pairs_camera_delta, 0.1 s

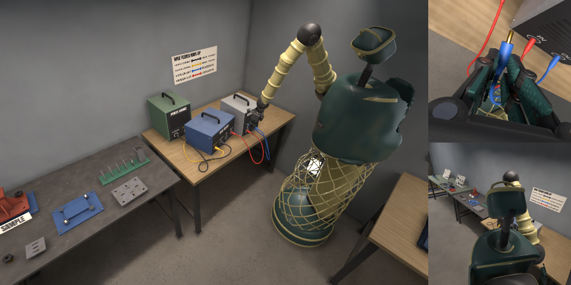R 295 -130 1608, -17 61 78, 57 -58 58, 15. Base. Camera 1124, 1 -77 -64

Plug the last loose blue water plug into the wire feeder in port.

position x=-46 y=+44 z=+0 rotation rx=-2.7 ry=-1.3 rz=+0.8 grip=-15 | base forward=+0 left=+0 turn_left=+0.0
